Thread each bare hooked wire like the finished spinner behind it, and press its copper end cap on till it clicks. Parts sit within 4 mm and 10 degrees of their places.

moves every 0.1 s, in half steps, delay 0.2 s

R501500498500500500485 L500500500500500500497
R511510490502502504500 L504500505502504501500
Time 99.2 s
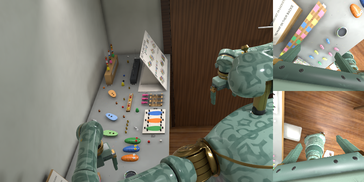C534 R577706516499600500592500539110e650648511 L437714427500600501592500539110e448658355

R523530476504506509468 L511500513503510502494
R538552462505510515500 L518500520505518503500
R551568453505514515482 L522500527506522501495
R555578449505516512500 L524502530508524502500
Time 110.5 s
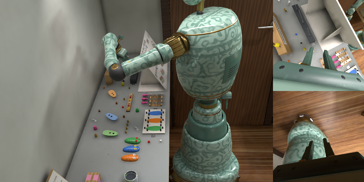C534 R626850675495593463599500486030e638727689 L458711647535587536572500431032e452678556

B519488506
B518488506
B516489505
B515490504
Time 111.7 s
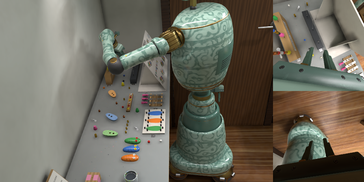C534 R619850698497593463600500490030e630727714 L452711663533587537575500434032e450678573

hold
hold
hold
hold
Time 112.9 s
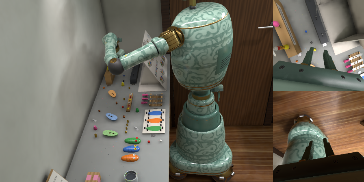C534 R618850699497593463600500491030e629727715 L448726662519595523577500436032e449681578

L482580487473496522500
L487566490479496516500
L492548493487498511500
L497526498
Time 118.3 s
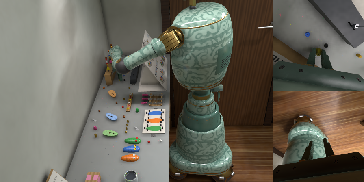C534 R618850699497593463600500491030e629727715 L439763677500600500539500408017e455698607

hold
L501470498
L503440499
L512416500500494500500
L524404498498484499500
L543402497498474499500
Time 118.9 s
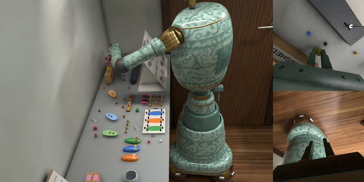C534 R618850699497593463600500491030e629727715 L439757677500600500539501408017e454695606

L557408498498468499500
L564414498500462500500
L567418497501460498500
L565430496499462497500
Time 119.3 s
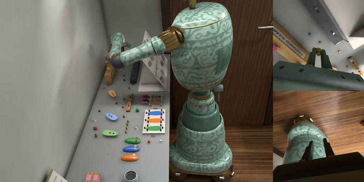C534 R618850699497593463600500491030e629727715 L447737677499600500554500416017e449685604

L560444496498464499500
L548472498498472499500
L533496499499482497500
L517506498499490497500
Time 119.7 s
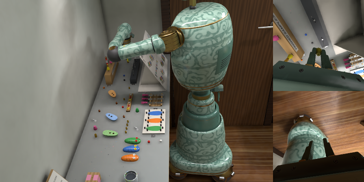C534 R618850699497593463600500491030e629727715 L460723676499600500574501433017e446675605

L507504500
hold
hold
hold
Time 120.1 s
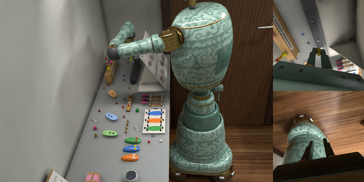C534 R618850699497593463600500491030e629727715 L465723676500600500580500440017e446673606

L497502494
L494504490
L496506491
L499508495
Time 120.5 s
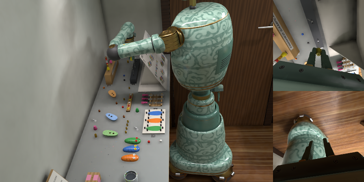C534 R618850699497593463600500491030e629727715 L465723675500600500580500440017e446674606

L501510498
L500510500
L501510503
L502510504
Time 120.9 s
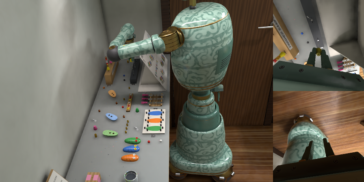C534 R618850699497593463600500491030e629727715 L464725674500600500580499440017e446675604

L503508502
L501506498
hold
L500500500
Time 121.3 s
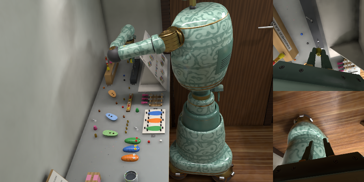C534 R618850699497593463600500491030e629727715 L464727675500600500580499440017e447676605

hold
hold
L501518498
L501538498
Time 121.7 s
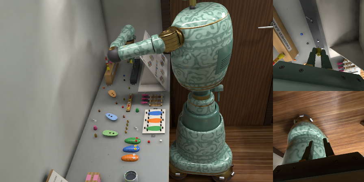C534 R618850699497593463600500491030e629727715 L464727675500600500580500440017e447676605

L499552497
L498558499
L501560498
L501558498e515544495
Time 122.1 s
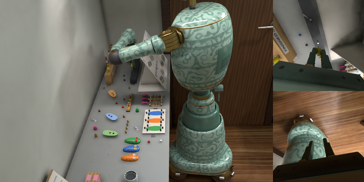C534 R618850699497593463600500491030e629727715 L464734675500600500580499440017e448680604

L501548498
L500536500502500501512
L500518500
hold
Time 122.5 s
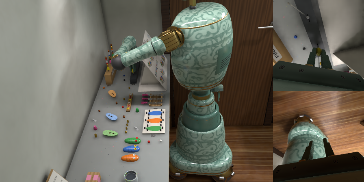C534 R618850699497593463600500491030e629727715 L464747674500600500580499440017e450689603

hold
hold
L500500500
hold
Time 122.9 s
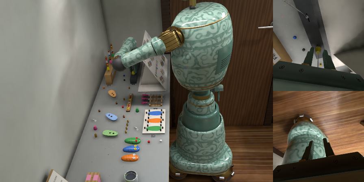C534 R618850699497593463600500491030e629727715 L464748674500600500580500440029e451690603

hold
hold
L500472500
L500442500
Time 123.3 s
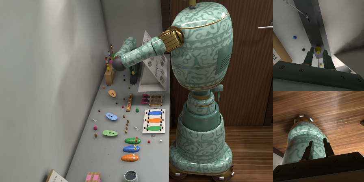C534 R618850699497593463600500491030e629727715 L464749674500600500580500440029e451690603

L499414497
L496406486
L483424458
L472454428
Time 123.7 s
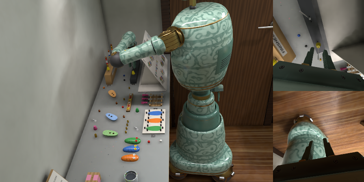C534 R618850699497593463600500491030e629727715 L464735674500600501580501440029e449684603

L465484405
L462506399
L461516396
L460516398498500499500
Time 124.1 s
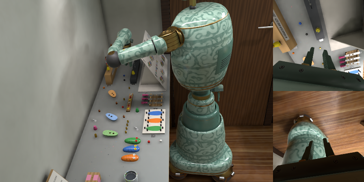C534 R618850699497593463600500491030e629727715 L459727661500600501580501440029e446676590

L462516399
L462516399
L463516400
L463514400
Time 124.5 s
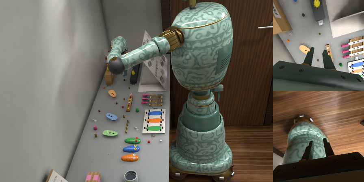C534 R618850699497593463600500491030e629727715 L450731640500600500580500440029e451674568

L461514401
L460514398
L462516399
L462516399
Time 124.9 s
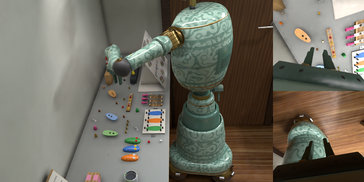C534 R618850699497593463600500491030e629727715 L442734619500600500580500440029e459668550

L463516400
L462514399500500500497
L462514399500500500497
L462514399
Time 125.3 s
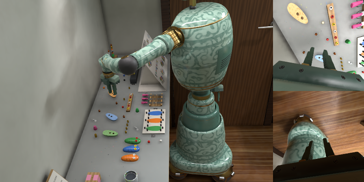C534 R618850699497593463600500491030e629727715 L434738598500600500580500440029e468659539

L462514402
L462516402
L461516401
L462514402
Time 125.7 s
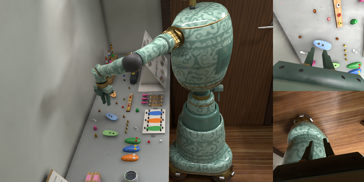C534 R618850699497593463600500491030e629727715 L424741575500600500580500440026e474654534

L463514400
L462514402
L462514402
L464516407
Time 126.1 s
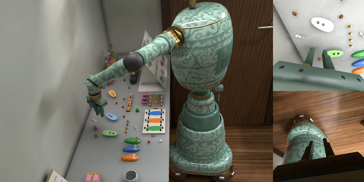C534 R618850699497593463600500491030e629727715 L416745554500600500580500440026e475653533

L472518428
L482520455
L492514479
hold
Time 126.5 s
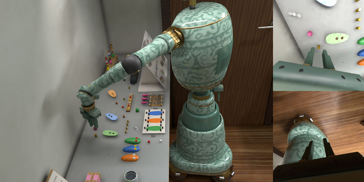C534 R618850699497593463600500491030e629727715 L409748537500600500580500440026e472657535

hold
hold
hold
L502518501
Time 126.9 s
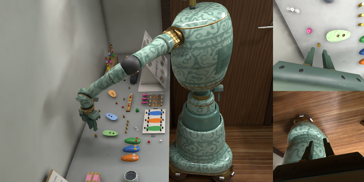C534 R618850699497593463600500491030e629727715 L409750535500600500580500440026e471658536

L502538501
L502550501
L502550501
L502540501
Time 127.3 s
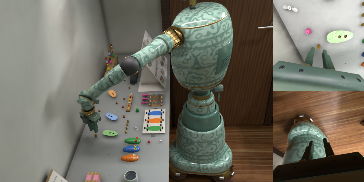C534 R618850699497593463600500491030e629727715 L409753535500600500580500440026e470660537

L500526500
L500514500
L501508498
hold
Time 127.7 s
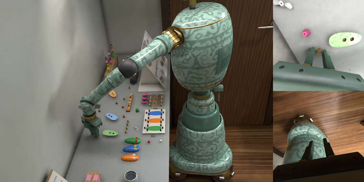C534 R618850699497593463600500491030e629727715 L409762535500600500580500440026e467665540

hold
hold
L502498501500500500474
hold
hold
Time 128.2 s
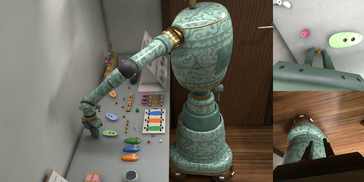C534 R618850699497593463600500491030e629727715 L409763535500600500580500440026e467665540

hold
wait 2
L500470500
L501442505
L511426525
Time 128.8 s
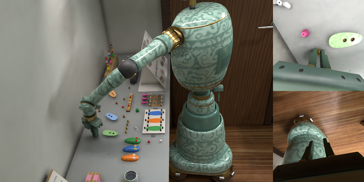C534 R618850699497593463600500491030e629727715 L409763535500600500580500440011e467665540

L521428552e537460468
L531448578
L537468596
L542478603
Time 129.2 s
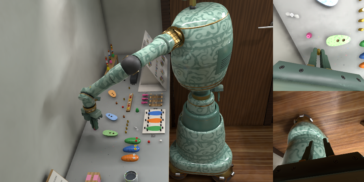C534 R618850699497593463600500491030e629727715 L410752539500600499580500440011e473657535

L541480605
L542480603
L541480605
L541480605
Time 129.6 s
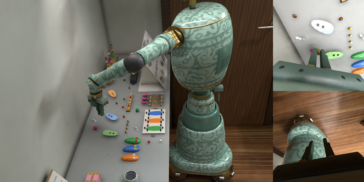C534 R618850699497593463600500491030e629727715 L419744561499600499580500440011e476653533

L541480605
L541480605
L541478605
L541478605
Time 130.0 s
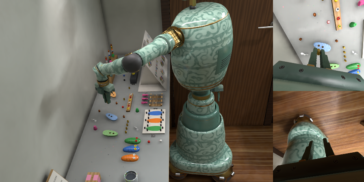C534 R618850699497593463600500491030e629727715 L428739583500600500580500440011e473654535

L539478604
L540480602
L540480602
L540480602
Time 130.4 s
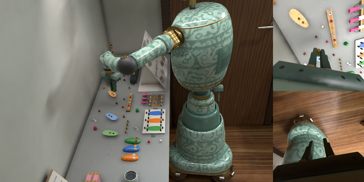C534 R618850699497593463600500491030e629727715 L437735605500600500580500440011e466661541

L541478605e452538578
L541478605
L541478605
L540480602
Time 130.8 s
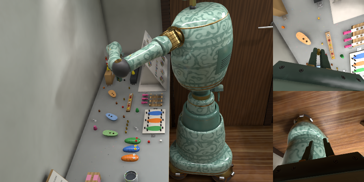C534 R618850699497593463600500491030e629727715 L445731626500600500580500440011e457671555

L540478602
L542478603
L540478602
L540480602
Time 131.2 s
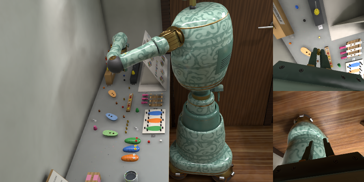C534 R618850699497593463600500491030e629727715 L453727645500600500580500440011e448675576

L539482597502500501500
L528494574
L518508548
L510510522
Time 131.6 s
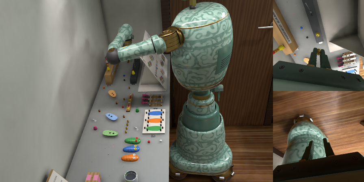C534 R618850699497593463600500491030e629727715 L463722669500600499580499440011e446675599

hold
L502500501500500500500
L500500500
hold
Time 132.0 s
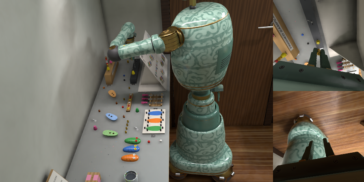C534 R618850699497593463600500491030e629727715 L465723676500600500580500440011e447676606

hold
L495502493
L491504488
L494506490
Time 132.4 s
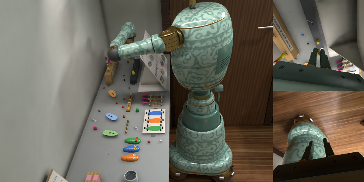C534 R618850699497593463600500491030e629727715 L465723676500600500580500440011e447676606

L498508496
L500508500
L500510500
L502510501
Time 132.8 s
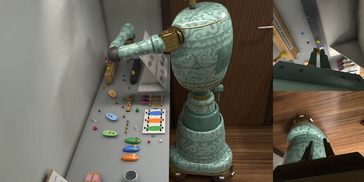C534 R618850699497593463600500491030e629727715 L464725674500600500580500440011e447676604

L502510504
L502508504
L502508501
hold
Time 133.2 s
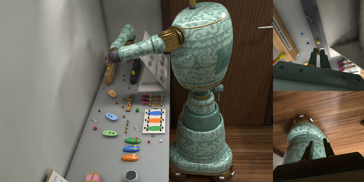C534 R618850699497593463600500491030e629727715 L464727675500600500580500440011e447678605

hold
L500498500
hold
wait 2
L501520498
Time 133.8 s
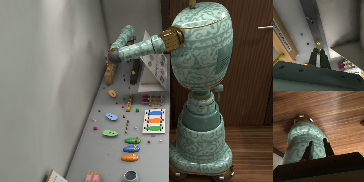C534 R618850699497593463600500491030e629727715 L464728675500600500580500440011e447679605

L501542498
L501558498
L501560498
L501554498
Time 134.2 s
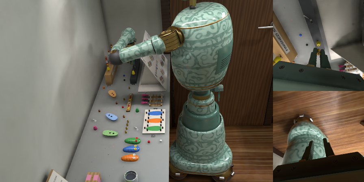C534 R618850699497593463600500491030e629727715 L464732675500600500580500440011e448681604

L501540498500500500512
L500522500
hold
hold
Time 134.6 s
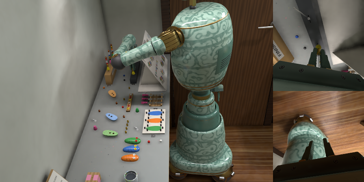C534 R618850699497593463600500491030e629727715 L464744675501600500580499440023e450688604

hold
hold
hold
L501470498
